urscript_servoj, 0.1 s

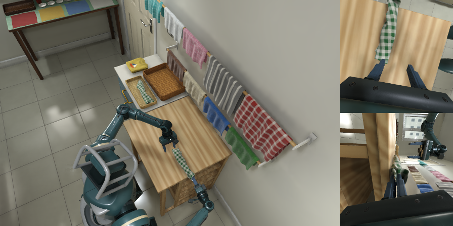R joints 34 27 -38 66 133 -68 157, 519 -71 18, 6 100 -1, -27 2 96, 5. L joints 86 46 -84 102 96 -81 -36, 466 151 95, 1 -26 -97, -100 1 -1, 60. Torso joints 298. Base. Camera 76 -468 1510, 30 50 -81, 88 -48 3
servoj([0.5964, 0.4743, -0.6660, 1.1452, 2.3151, -1.1954, 2.7483]) # right
rq_move(243) # right
servoj([1.4935, 0.8113, -1.4620, 1.7816, 1.6713, -1.4112, -0.6205]) # left
rq_move(117) # left
set_torso([0.298])
set_base([0.000, 0.000, 0.0000])

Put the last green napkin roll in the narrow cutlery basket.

servoj([0.6044, 0.4802, -0.6878, 1.1383, 2.3388, -1.1907, 2.8911]) # right
rq_move(245) # right
